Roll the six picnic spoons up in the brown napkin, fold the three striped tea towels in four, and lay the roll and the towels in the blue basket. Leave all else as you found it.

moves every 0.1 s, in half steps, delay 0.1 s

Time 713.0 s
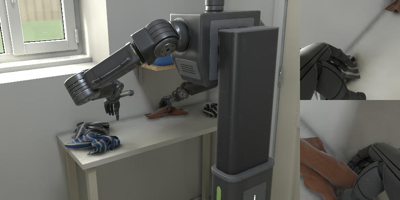C517 R520647695481596522436471571038t513513604i517564605m503564605r490564602l477566592e593578624 L459624609504600508530507405049t512492604i518429605m503430605r490429602l477427592e445565512

hold
Rt500497501
Rt500498501
Rt500499501
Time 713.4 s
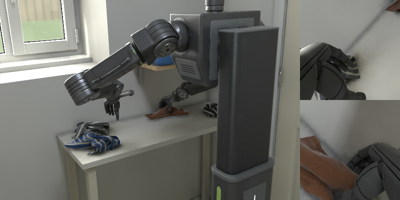C517 R520648695481596522436471571041t513510604i517564605m503564605r490564602l477566592e593578624 L459624609504600508530507405049t512492604i518429605m503430605r490429602l477427592e445565512

Rt500500501
Rt500501500
Rt500501500
Rt500501500
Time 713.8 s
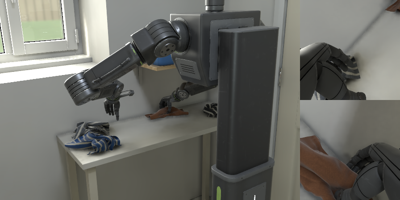C517 R520648695481596522436471571039t513512605i517564605m503564605r490564602l477566592e593578624 L459624609504600508530507405049t512492604i518429605m503430605r490429602l477427592e445565512

R502496496501500501500m500501500r500501500l500501500
R503488492504500504500
R507478490505500506500t500499499i500502500m500502500r500502500l500502500
R509472489507500507500
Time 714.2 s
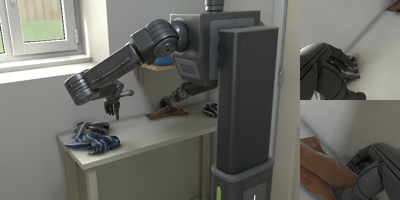C517 R520647694480595523436469571039t513513605i517564605m503565605r490565602l477567592e593578623 L459624609504600508530507405049t512492604i518429605m503430605r490429602l477427592e445565512

R509470489508500509500t500499500i500502500m500502500r500502500
R509472486510500507500l500501500
R510472482510502507500
R511470476508502509500e536520477
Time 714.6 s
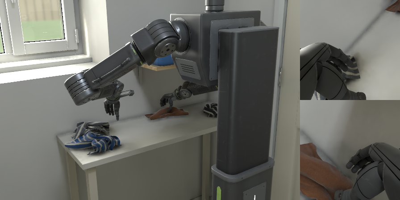C517 R522642692476593527438464569042t513512605i518566605m503567605r490567602l477568592e600582621 L459624609504600508530507405049t512492604i518429605m503430605r490429602l477427592e445565512

R514470471508504509500
R518470464507506507500
R523472454506506503500
R524476444501506501500
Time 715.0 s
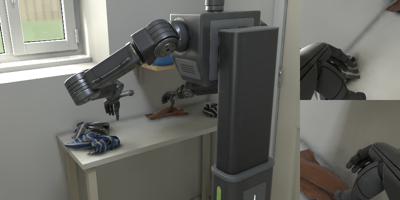C517 R524637688472591532441458569042t513512605i518566605m503567605r490567602l477569592e607586615 L459624609504600508530507405049t512492604i518429605m503430605r490429602l477427592e445565512

R527480436497506497500
R529482429494508497500
R530482424493508496500
R532484423494508497500
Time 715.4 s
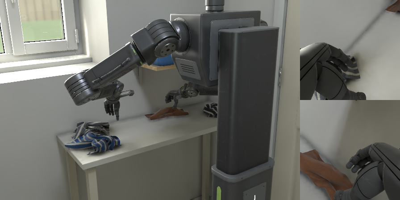C517 R528633677475591532444459572042t513512605i518566605m503567605r490567602l477569592e615590608 L459624609504600508530507405049t512492604i518429605m503430605r490429602l477427592e445565512

R527486433496506496500e539506469
R517492457
hold
hold
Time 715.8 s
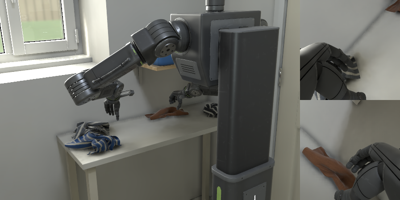C517 R533631667478593531446462575042t513512605i518566605m503567605r490567602l477569592e622591602 L460624609504600508530507405049t512492604i518429605m503430605r490429602l477427592e445565512

hold
hold
B501497500
B504486500
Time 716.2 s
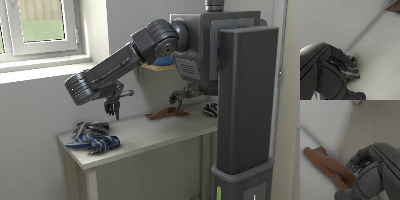C517 R533632667478593531445462575042t513512605i518566605m503567605r490567602l477569592e623591602 L459624610504600508530507405049t512492604i518429605m503430605r490429602l477427592e445565512

B508470500
R508502506499500501500 B511456500
B513450500
B513452500
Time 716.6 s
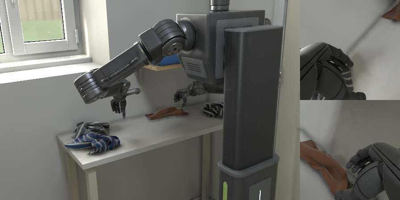C517 R542631676478593531445462575042t513512605i518566605m503567605r490567602l477569592e630591610 L469624619505600509530507405049t512492604i518429605m503430605r490429602l477427592e452565521

B511461500
B507475500
hold
hold
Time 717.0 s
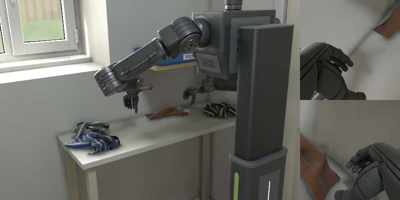C517 R554632689477593530446463575042t513512605i518566605m503567605r490567602l477569592e642591623 L480624632504600508530506405049t512492604i518429605m503430605r490429602l477427592e464565533

hold
hold
hold
hold
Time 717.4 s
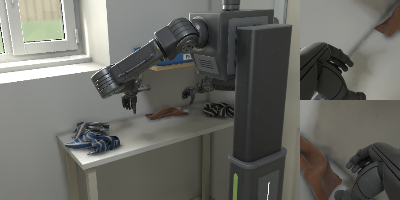C517 R552631687478593530445462575042t513512605i518566605m503567605r490567602l477569592e642591623 L478624630504600509530507405049t512492604i518429605m503430605r490429602l477427592e464565533

hold
hold
hold
hold
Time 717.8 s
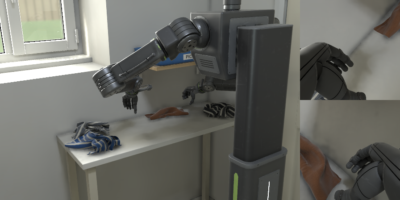C517 R552631687478593530445462575042t513512605i518566605m503567605r490567602l477569592e642591623 L479624630504600508530507405049t512492604i518429605m503430605r490429602l477427592e464565533

hold
hold
R501502499 L501502499
R501512499e499514501 L501512499e501514501
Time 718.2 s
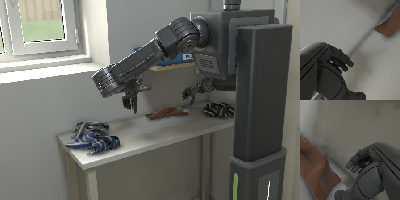C517 R552632687478593530445462575042t513512605i518566605m503567605r490567602l477569592e642591623 L479624630504600508530507405049t512492604i518429605m503430605r490429602l477427592e464565533

R501528499e499530501 L501528499e500532503
R501540499e500544503 L501540499e499544501
R501538499e500542503 L501538499e499542501
R501524499 L501524499
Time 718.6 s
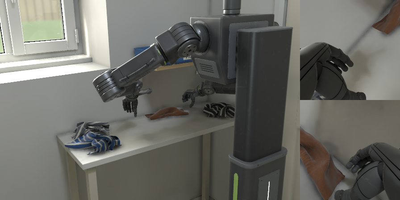C517 R552637687478593530445462575042t513512605i518566605m503567605r490567602l477569592e642595623 L479629630504600508530507405049t512492604i518429605m503430605r490429602l477427592e464569533

R501510499 L501510499
hold
hold
hold
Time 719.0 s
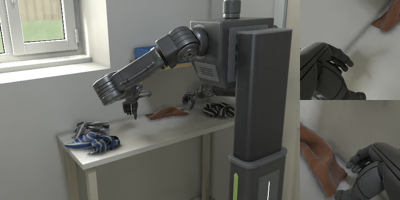C517 R552639687478593530445462575042t513512605i518566605m503567605r490567602l477569592e642599623 L479631630504600508530507405049t512492604i518429605m503430605r490429602l477427592e464573533

L514502509504508499500t500498500i500501500m500502500r500502500l500502500
L526506522509516497500t501495500i500502500m500501500r500506500l500506500
L537508531511524495500t501483498i500508499m500504499
L540508534513526493500t500496500i500504500m500505500
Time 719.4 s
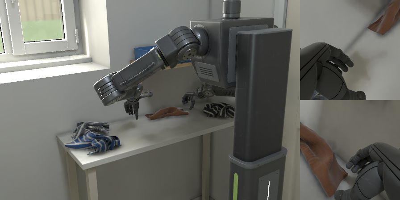C517 R552639687478593530445462575042t513512605i518566605m503567605r490567602l477569592e642599623 L482632633506599511524509403045t513488604i518431605m503431605r490433602l477431592e465573534

L540508534513526493500t500497500i500505500m500505500r500504500l500504500
L539510532511524495500t500501501i500504500m500504500r500504500l500504500
L539510532511518497500i500501500m500501500
L540512534511512497500t501489498i500506499m500503499
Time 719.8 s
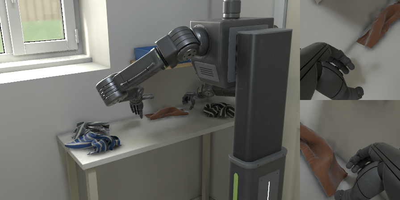C517 R552639687478593530445462575042t513512605i518566605m503567605r490567602l477569592e642599623 L489634640512598517509516402033t513482604i518438605m503436605r490438602l477437592e466575539

L542512532510508499500t500499500i500502500m500502500
L540514534510506499500t500494499i500504500m500502500
L540514531508504500500t499505501i500499501m500501501
L537514531508504500500
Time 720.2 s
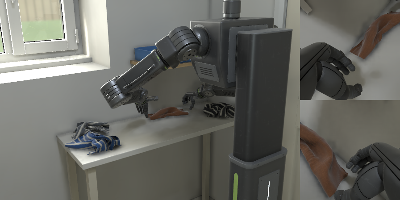C517 R552639687478593530445462575042t513512605i518566605m503567605r490567602l477569592e642599623 L495636645513597522505521402025t513477604i518441605m503438605r490439602l477437592e469579543

L528508521
hold
hold
hold
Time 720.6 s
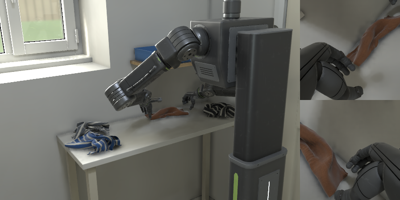C517 R552639688478593530445462575042t513512605i518566605m503567605r490567602l477569592e642599623 L499638649513596524503524403030t512482604i518440606m503439606r490439602l477437592e472582546

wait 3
L499500499
hold
hold
L500498497
hold
hold
R499500499496504498500t500503499i500499500r500499500l500499500 L504500510499498501500m500501500l500501500
R496502498492508497500t500508499i500496500m500498500r500498500l500498500 L506502521497494500500r500501500
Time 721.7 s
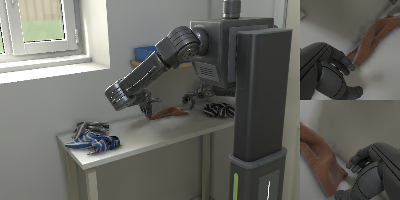C517 R552639687478593530445463575042t513512605i518566605m503567605r490567602l477569592e642599623 L499638649513596524504524403030t512482604i518440606m503439606r490439602l477437592e472582546

R494502500490510495500t500502500i500499500m500499500 L509502533496490501500
R496502501490510495500t500507500i500496500m500497500r500498500l500498500 L509502536494490500500t500499500i500501500
R496502501490510495500t500498500i500499500m500498500 L509502536494490500500
R494502500489512497500t500503500i500498500m500499500r500498500l500498500 L510502534496490501500m500501500r500501500l500501500
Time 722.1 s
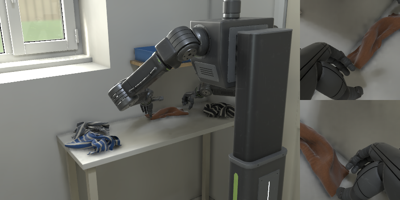C517 R552640688482595526449468580033t513518604i517563605m503565605r490565602l477566592e640599624 L500638654512597522508521403029t512481604i518440606m503440605r490440602l477438592e475584551

R494502500489512497500t500498500i500500501m500498500 L509502533496490501500
R494502500487512495500t500500501i500499500m500498500r500498500l500498500 L509504533494490503500i500501500
R494502500489510494500t500504500i500498500m500499500 L508502534494490500500
R494502503490510495500t500501500m500499500r500498500l500498500 L509502536494490500500l500501500
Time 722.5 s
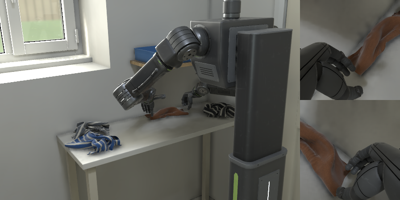C517 R551640688486597520454475585033t513517605i517562605m503563605r490563602l477564592e636600624 L501639660510598519514518403027t512481604i518441606m503441605r490440602l477439592e479585557

R496504501490510495500t500503499i500497500 L508502534496490501500t500499500e521498543
R494504500489512497500t500499500i500499500m500498500r500498500l500498500 L509504533494490503500
R494504500487512495500m500498500 L509508533493490501500
R494506503486514497500t500499500 L509510533493488501500
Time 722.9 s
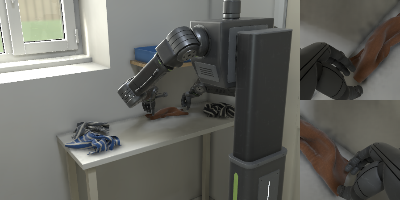C517 R550641688489598515459482590028t513519604i517559605m503561605r490561602l477562592e632600625 L502640667509598517520515403027t512480604i518441606m503441605r490440602l477439592e483585564

R494508503486514497500t500503500i500498500m501500500r500499500 L508512531490488501500
R494510503486514497500t501508499i500495499m500499500r500499500l500499500 L508512531490488501500
R494508503486512497500t500502500i500498500 L509512530490488501500
R496508501486512497500t500498500i500501500m500498500 L509514527491488503500
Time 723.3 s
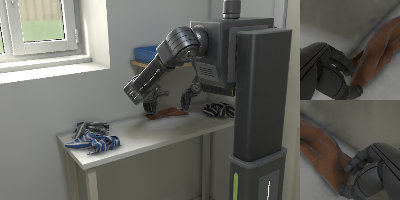C517 R549643689492599507466491594023t513523604i517557605m504560605r490560602l477561592e627601626 L504642672508599511527509404026t512480604i518441606m503441605r490440602l477439592e488585572

R497504500 L505508520494492503500
R497502500496504498500
hold
R500498497
